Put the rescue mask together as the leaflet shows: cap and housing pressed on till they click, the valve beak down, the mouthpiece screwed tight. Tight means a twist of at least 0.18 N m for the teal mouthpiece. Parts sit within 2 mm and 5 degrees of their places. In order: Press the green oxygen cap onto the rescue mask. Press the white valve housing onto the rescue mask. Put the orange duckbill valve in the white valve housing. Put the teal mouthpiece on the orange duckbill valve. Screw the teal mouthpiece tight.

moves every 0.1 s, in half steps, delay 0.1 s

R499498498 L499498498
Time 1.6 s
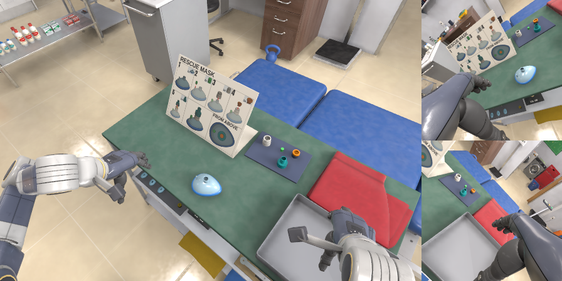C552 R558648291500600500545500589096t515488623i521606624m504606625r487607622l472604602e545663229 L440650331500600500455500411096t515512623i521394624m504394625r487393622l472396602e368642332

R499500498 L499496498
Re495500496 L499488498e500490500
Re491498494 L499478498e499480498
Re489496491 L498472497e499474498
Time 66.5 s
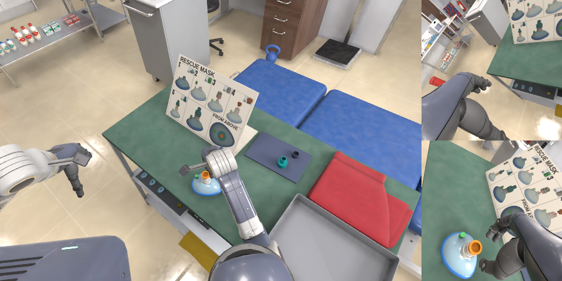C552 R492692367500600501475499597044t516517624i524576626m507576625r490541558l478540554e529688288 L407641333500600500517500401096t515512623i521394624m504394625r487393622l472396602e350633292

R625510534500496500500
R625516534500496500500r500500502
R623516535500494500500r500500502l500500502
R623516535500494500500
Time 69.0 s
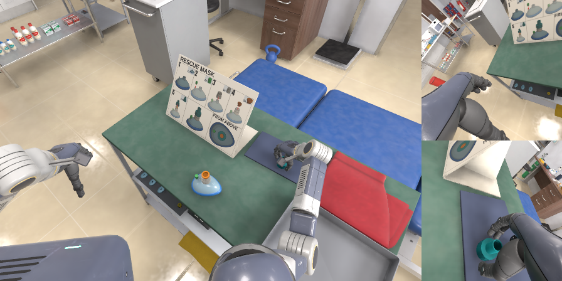C552 R562716386500600500468500595052t515513624i523580626m507580625r490540566l478539559e548678291 L408641333500600500517500401096t515512623i521394624m504394625r487393622l472396602e350633292

hold
R499498498
hold
hold
R497498500
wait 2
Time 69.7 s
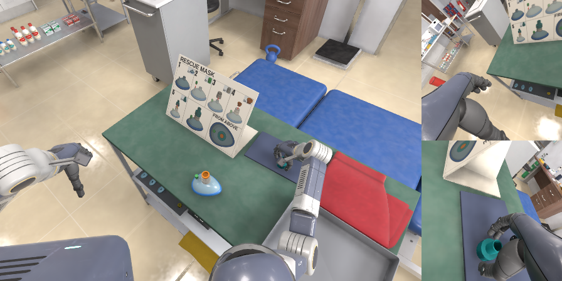C552 R561716386500600500468500595052t515513624i523580626m507580625r490540566l478539559e548678291 L408641333500600500517500401096t515512623i521394624m504394625r487393622l472396602e350633292

hold
Rt500505500i500495499m500496500
hold
Rt500505500i500495500m500496500
Rt500504500i500496500m500496500
Rt500504500i500496500m500496500
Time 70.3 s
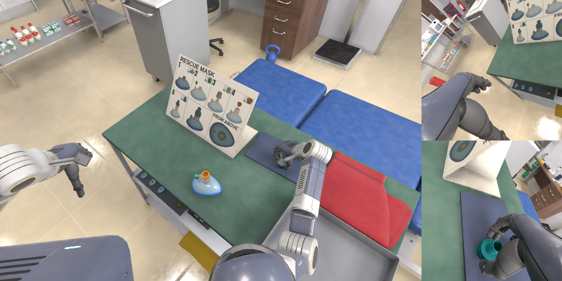C552 R561716386500600500468500595042t515518624i523575625m506576625r490540566l478539559e548678291 L408641333500600500517500401096t515512623i521394624m504394625r487393622l472396602e350633292

Ri500496500m500496500
Rt500504500i500496500m500496500
Rt500499500i500496500m500496500
Rt500501500i500501500m500501500
Rt501510498i500497499m500497499r500500499l501500499
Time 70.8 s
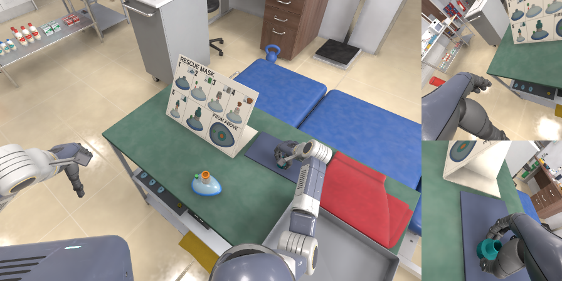C552 R561716386500600500468500595036t515520625i524570625m506571625r490540566l478539559e548678291 L408641333500600500517500401096t515512623i521394624m504394625r487393622l472396602e350633292

Rt502520496i499494499m500494498r500500497l501500497
Rt502523494i499489498m499490497
R498486497m499489497r500500497
R495468496t501521494i499487497m499487496r500500497l501500498
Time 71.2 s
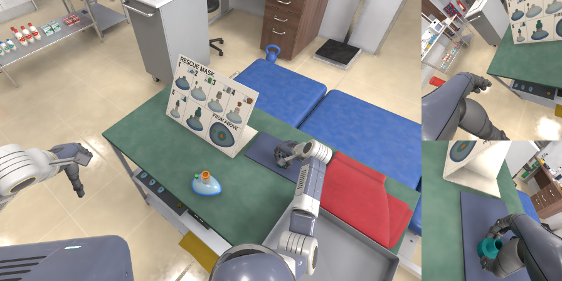C552 R561716386500600500468500595032t516524624i524570625m506572625r490540563l479539557e548678291 L408641333500600500517500401096t515512623i521394624m504394625r487393622l472396602e350633292

R479454491l501501498e507498495
R448450483500502500500r500500497l500501498
R421454475m500489497r500500497l500500498
R400458470500502500500
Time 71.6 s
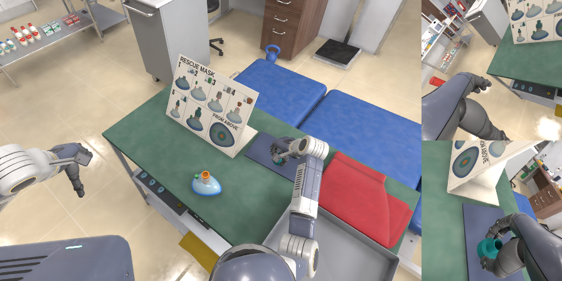C552 R554706384500600500469500595031t515524624i524569625m505571625r491540560l479540554e548678290 L408641333500600500517500401096t515512623i521394624m504394625r487393622l472396602e350633292

R391464467500504500500r499501498l500500498
R390466466500504500500
R391466465500504500500
R391468465r500501499l500501499e477510499
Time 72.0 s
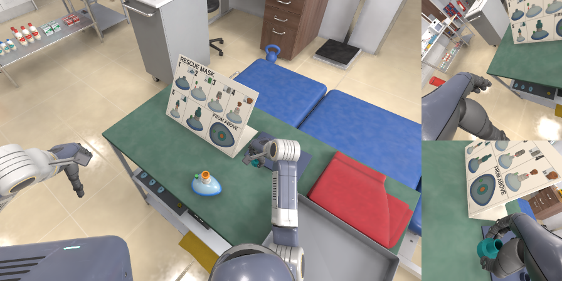C552 R530698377500600501471499596031t515524624i524569625m506571625r490541558l479540552e541684286 L408641333500600500517500401096t515512623i521394624m504394625r487393622l472396602e350633292

R391468465498502501500
R392466466498504501500
R394468468500504500500i498488497r500501499l500501499
R400470470500502500500
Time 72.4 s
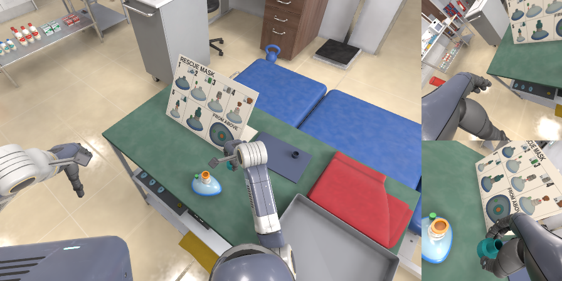C552 R506691370500600500474500597031t515524624i524569625m506571625r490542557l478541552e535686287 L408641333500600500517500401096t515512623i521394624m504394625r487393622l472396602e350633292

R414476473500502500500
R428482478
R446492482e491492521
R464502487498500501500
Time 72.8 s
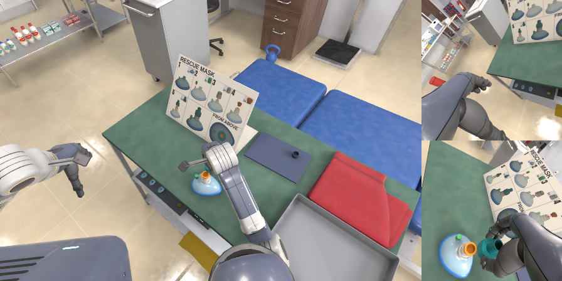C552 R488687365501600501475499597031t515524624i524570625m506571625r490542556l478542551e531686292 L408641333500600500517500401096t515512623i521394624m504394625r487393622l472396602e350633292

R481506491
R492504496
hold
R500500497
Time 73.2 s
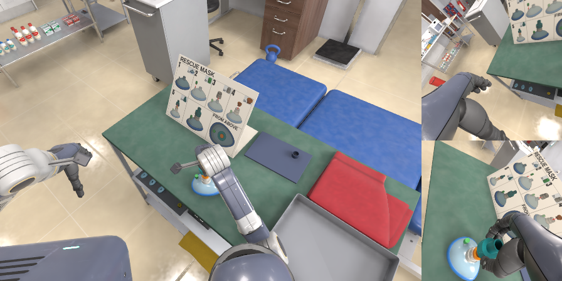C552 R484688364500600500475500597031t515524624i524570625m506571625r490542556l478542551e530686293 L408641333500600500517500401096t515512623i521394624m504394625r487393622l472396602e350633292

hold
L500498497
R502500499 L500494497
Re499492491 L500488497e500490500
Re497486485 L500482497e499482498
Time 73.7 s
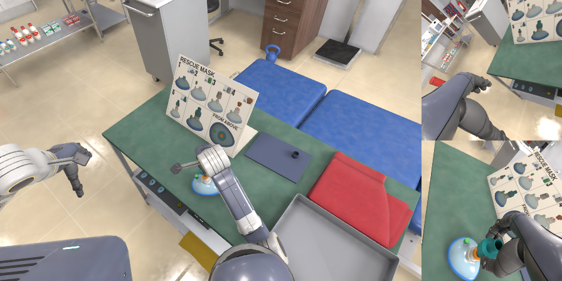C552 R484688364500600500475500597031t515524624i524570625m506571625r490542556l478542551e530686293 L408640333500600500517500401096t515512623i521394624m504394625r487393622l472396602e350633292

Re494484482 L500478497e499478498
Re493484480 L500474497e500476500
R500500497e494480477 L502468499e500470500
Re494476475 L502464499e500466500
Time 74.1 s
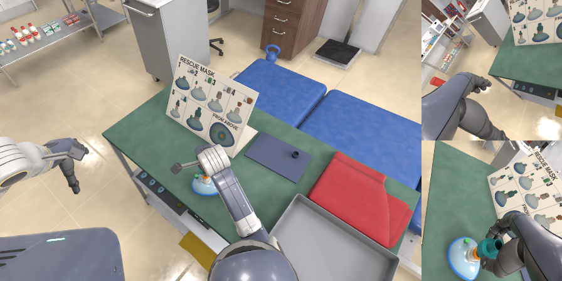C552 R484688364500600500475500597031t515524624i524570625m506571625r490542556l478542551e529683289 L407635333500600500517500401096t515512623i521394624m504394625r487393622l472396602e350628292

Re491474474 L500462497e500464500
Re490472473 L500460497e500462500
Re490470473 L500458497e500460500
Re489468474 L500458497e500458500
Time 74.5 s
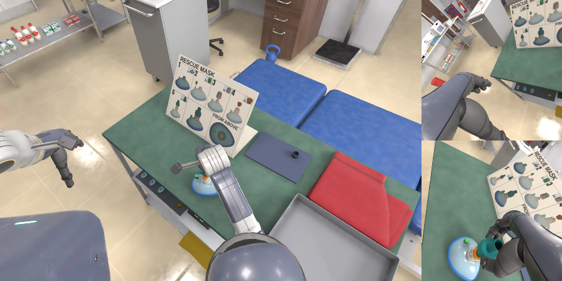C552 R484688364500600500475500597031t515524624i524570625m506571625r490542556l478542551e527677283 L408626333500600500517500401096t515512623i521394624m504394625r487393622l472396602e350620292

Rt500521494m501489496r500501500e489468474 L500458497e500458500
Re490468475 L500458497e500460500
Re489468478 L500458497e500460500
Re490466480 L502460499e500462500
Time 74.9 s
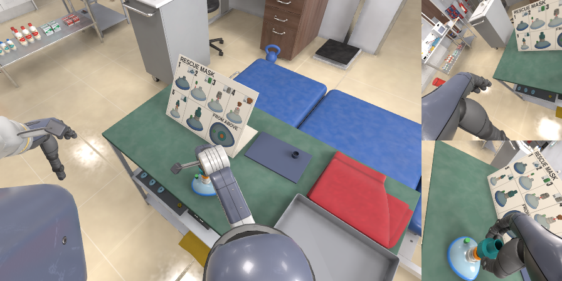C552 R484688364500600500475500597031t514523624i524569625m507571625r490543556l478542551e524670277 L407617333500600500517500401096t515512623i521394624m504394625r487393622l472396602e350611292

Re492466481 L502464499e500464500
R502498499502502499500t502515497i498492498m500492498e492470486 L502468496e500470500
Re492476489 L502472496e500474500
Re494480492 L500476497e500478500
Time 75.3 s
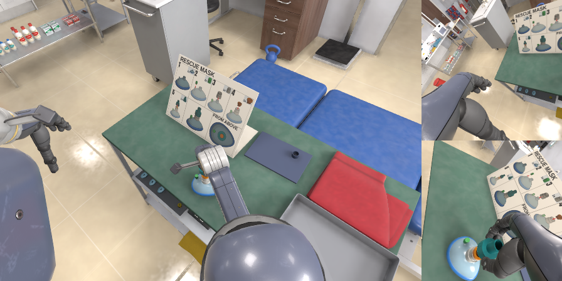C552 R484688364501600500476500597032t514523624i524569625m507571625r490543556l478542551e522663272 L408609333500600500517500401096t515512623i521394624m504394625r487393622l472396602e350603292

R500498497e497484495 L500482497e500484500
Re499488498 L500486497e500488500
hold
hold
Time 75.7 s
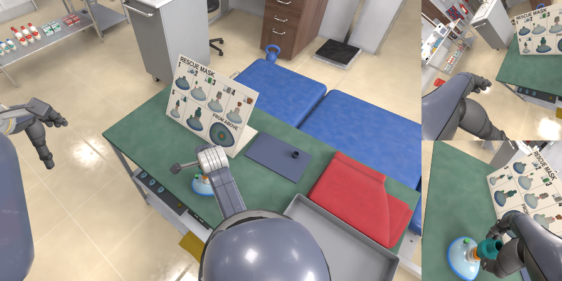C552 R484688364501600500476500597032t514522624i523569625m507571625r490543556l478542551e521660270 L408606333500600500517500401096t515512623i521394624m504394625r487393622l472396602e350599292

R500498497500496500500
R502498499500484500500
R503500498500468500500t503516496
R503502498500446500500
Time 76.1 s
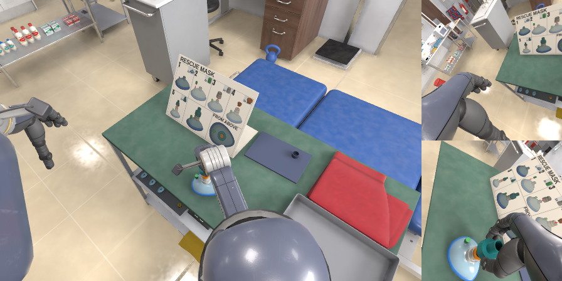C552 R484688364501600500468500595032t514522624i523569625m507571625r490543556l478542551e521659271 L407606333500600500517500401096t515512623i521394624m504394625r487393622l472396602e350599292

R503502498500430503500
R502500499500424503500t502517496m499492497
R502500499501420502500t502519496i499491498m499491497
R502502499500418500500t502522494i499489497m499490496
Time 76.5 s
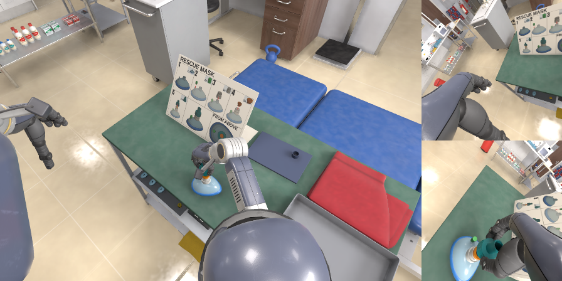C552 R484689364500600500425500566032t515523624i523569625m507570625r490543556l478542551e528657276 L408606333500600500517500401096t515512623i521394624m504394625r487393622l472396602e350599292

R500502497500418500500t502523494
R500502497500420500500
R500502497500420500500m500490497
R500500497498420501500e510446583
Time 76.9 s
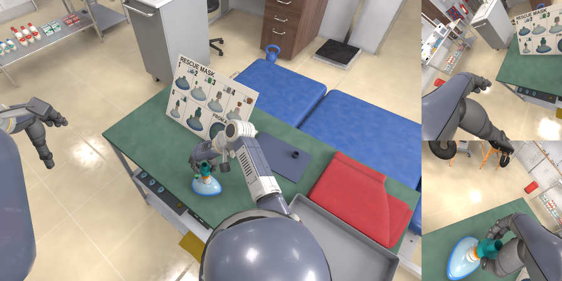C552 R485690364501600500401500510031t515523624i524569625m506570624r490543556l478542551e536649291 L408606333500600500517500401096t515512623i521394624m504394625r487393622l472396602e350599292

R502500499500420503500
R502500499501420502500
R499502498500418500500
R500502497500420500500
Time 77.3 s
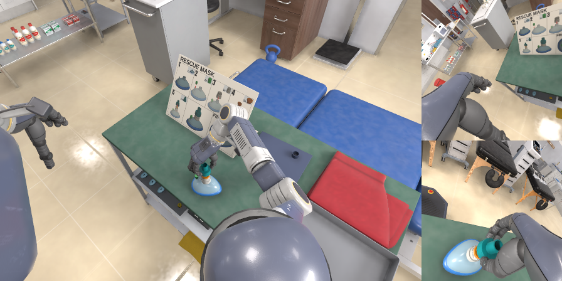C552 R485690364499600500413500451032t515523624i524569625m506570625r490543556l478542551e536638308 L408606333500600500517500401096t515512623i521394624m504394625r487393622l472396602e350599292

R500502497500422500500
R500502497502430499500
R499500498502442499500
R500500497500458500500
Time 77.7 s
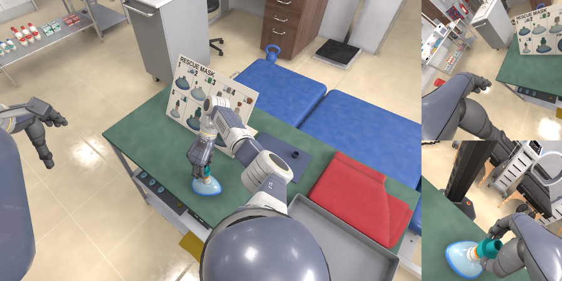C552 R485691364500600500452500412032t515523624i524569625m506570625r490543556l478542551e526628321 L407606333500600500517500401096t515512623i521394624m504394625r487393622l472396602e350599292

R502500496500472500500
R502500496500484500500
hold
hold
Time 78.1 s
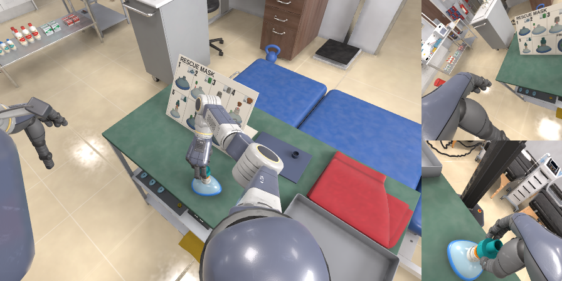C552 R485691364499600500470499405032t515523624i524569625m506570625r490543556l478542551e520625324 L408606333500600500517500401096t515512623i521394624m504394625r487393622l472396602e350599292

hold
hold
hold
R502500496
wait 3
R500500497
R500504497502502503500
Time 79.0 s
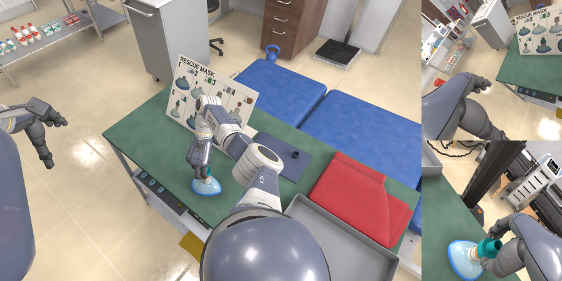C552 R485691364500600500469500405032t515523624i524569625m506570625r490543556l478542551e520625324 L408606333500600500517500401096t515512623i521394624m504394625r487393622l472396602e350599292

R503508498
R503508498
R500508497
R500508497
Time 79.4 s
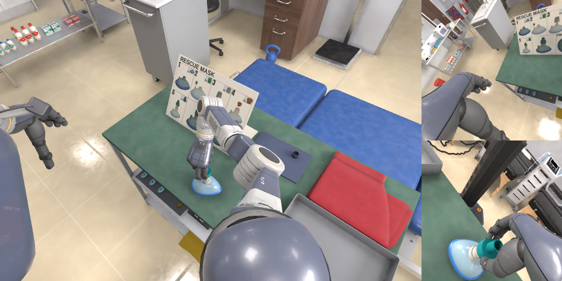C552 R485693364498600501469500405032t515523624i524569625m506570625r490543556l478542551e521626323 L408606333500600500517500401096t515512623i521394624m504394625r487393622l472396602e350599292

R500510497
R499510496t501522494
R499508496
R500508497
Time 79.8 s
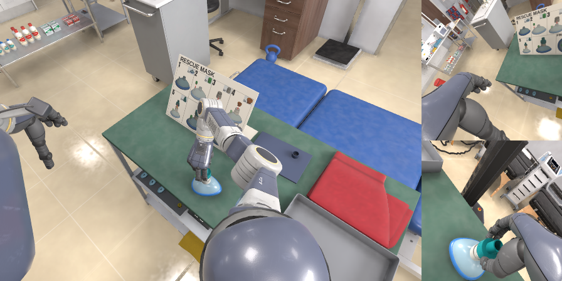C552 R485695364498600501469500405032t515523624i524569625m506570625r490543556l478542551e520626323 L408606333500600500517500401096t515512623i521394624m504394625r487393622l472396602e350599292

R500508497
R500508497
R502506496
hold
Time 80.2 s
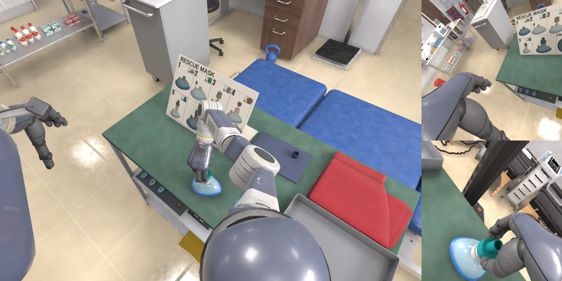C552 R485697364498600500469500405031t515523624i524569625m506570625r490543556l478542551e518626324 L408606333500600500517500401096t515512623i521394624m504394625r487393622l472396602e350599292

hold
hold
R500506497500524500500e514502495
R500506497498552501500
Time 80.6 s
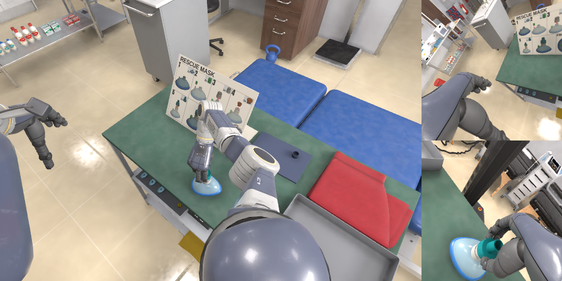C552 R485697364498600501467500406031t515523624i524569625m506570625r490543556l478542551e518626324 L407606333500600500517500401096t515512623i521394624m504394625r487393622l472396602e350599292

R500508497498580501500
R500508497498602501500
R502508499498614501500e567570408
R502508499498616501500e551572395
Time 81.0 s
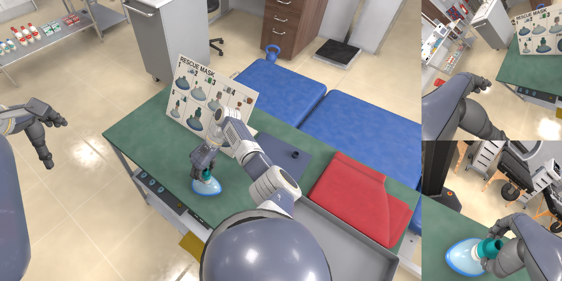C552 R485698364498600501417499444031t514523624i524569625m506570625r490543556l478542551e530634314 L408606333500600500517500401096t515512623i521394624m504394625r487393622l472396602e349599292

R502508499498616501500
R500508500498618501500
R501508502497618502500
R503508500497616502500
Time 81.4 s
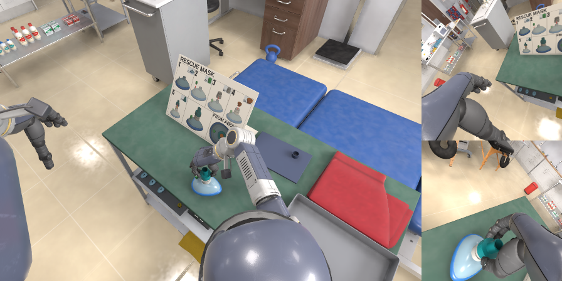C552 R485698364498600501404498528031t514523624i524569625m506570625r490543556l478542551e536650290 L408606333500600500517500401096t515512623i521394624m504394625r487393622l472396602e350599292

R503506500498612501500
R503506500499608498500
R504506502497602500500e436518445
R504506502498596501500e447510467
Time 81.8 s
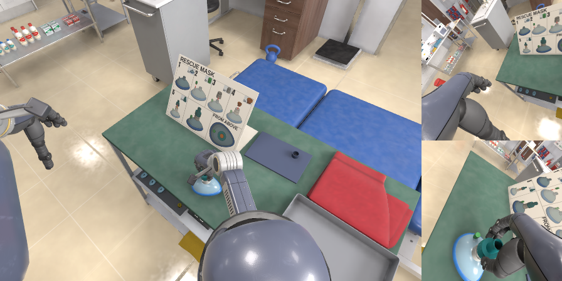C552 R485698364498600500455499589031t514523624i524569625m506570625r490543556l478542551e523659270 L407606333500600500517500401096t515512623i521394624m504394625r487393622l472396602e350599292

R504506499500594500500t503522494i498489497e461504486
R506508498499594498500
R504508499497594500500e491498539
R506506498497598500500
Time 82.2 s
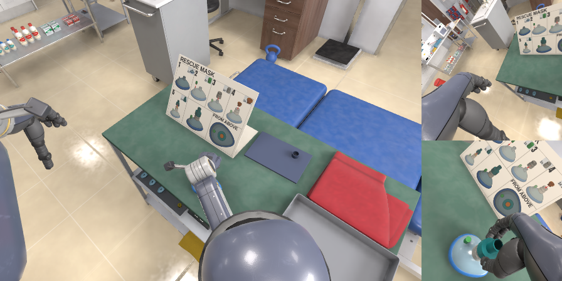C552 R485698364498600500523500597031t515523624i524569625m506570624r490543556l478542551e515660267 L407606333500600500517500401096t515512623i521394624m504394625r487393622l472396602e350599292

R506508498497606500500
R506508498497612500500
R506506498497616500500
R506506498496618501500m500492498
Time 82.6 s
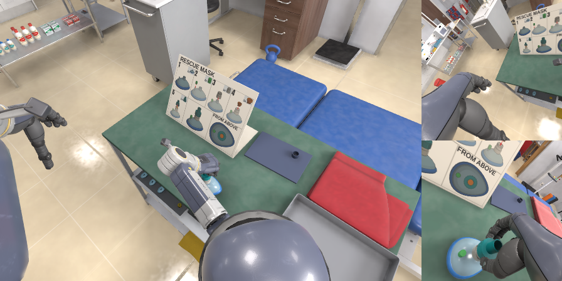C552 R485698364497600501586502552031t515522624i523568625m506569624r490543556l478542551e511657284 L407606333500600500517500401096t515512623i521394624m504394625r487393622l472396602e350599292

R505506497496616501500
R504506495496616501500
R504506495496616501500
R504506495496610501500
